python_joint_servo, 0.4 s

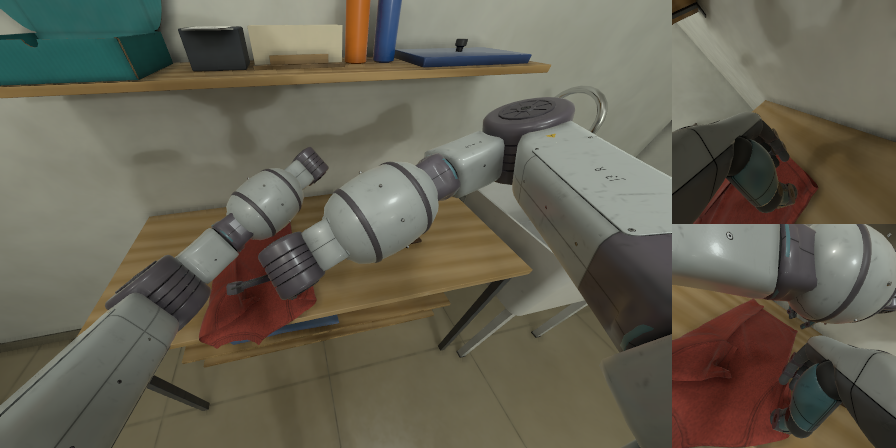R joints 119 32 -111 132 -139 86 -68, 563 0 81, 0 1 -100, 100 -6 0, 42, tips 21 27 153, 30 89 155, 6 90 154. L joints 89 5 -61 68 11 -115 104, 876 3 71, 6 8 -100, -43 -90 -10, 38, tips 21 -28 153, 30 -87 155, 6 -87 154. Torso joints 434. Base. Camera 217 -23 593, 71 -20 -68, -27 -96 0
right.servo_j([2.080, 0.555, -1.944, 2.303, -2.423, 1.498, -1.187])
right.gripper.move(0.042)
right.move_thumb(0.021, 0.027, 0.153)
right.move_index(0.030, 0.089, 0.155)
right.move_middle(0.006, 0.090, 0.154)
left.servo_j([1.556, 0.084, -1.070, 1.185, 0.197, -2.002, 1.808])
left.gripper.move(0.038)
left.move_thumb(0.021, -0.028, 0.153)
left.move_index(0.030, -0.087, 0.155)
left.move_middle(0.006, -0.087, 0.154)
torso.move(0.434)
base.move(0.000, 0.000, 0.000)

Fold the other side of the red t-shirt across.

right.servo_j([2.080, 0.556, -1.943, 2.304, -2.423, 1.498, -1.187])
right.move_thumb(0.021, 0.026, 0.153)
left.servo_j([1.703, 0.071, -1.303, 1.056, 0.521, -2.007, 2.088])
left.move_index(0.030, -0.086, 0.154)
left.move_middle(0.006, -0.086, 0.154)
